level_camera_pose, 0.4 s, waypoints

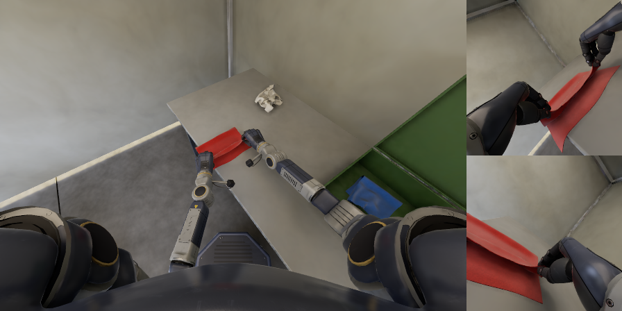R 58 642 515, -30 79 54, -39 -62 69, 0, tips 16 41 125, 20 52 126, 4 49 127, -13 47 121, -27 49 109. L -112 641 396, -6 79 61, 7 61 -79, 0, tips 15 -43 126, 21 -55 126, 4 -52 128, -12 -47 122, -28 -49 109. Base. Head 0 57. Camera 688, 0 84 54, 100 0 0
R514661379470579554461438569000t500500500i500500500m500500500r500500500l500500500 L472660349494579561507561421000t500500500i500500500m500500500r500500500l500500500 B500500500 E500500

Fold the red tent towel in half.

R514661378t502520492i500488496m501492496l500501500 L473661348t502476490i499514495m501510494 E501500
